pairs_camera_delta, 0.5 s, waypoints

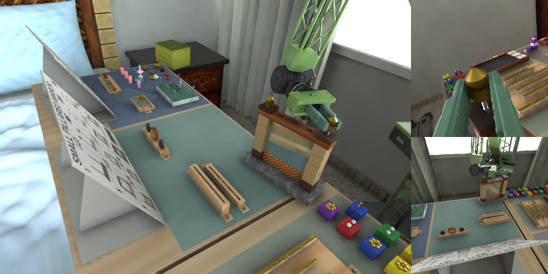R 306 -23 641, 20 62 -76, -98 8 -19, 23. Base. Camera 585, 4 -81 -59

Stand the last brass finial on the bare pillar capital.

position x=+0 y=+4 z=+3 rotation rx=+1.1 ry=-0.3 rz=+0.4 grip=-23 | base forward=+0 left=+0 turn_left=+0.0
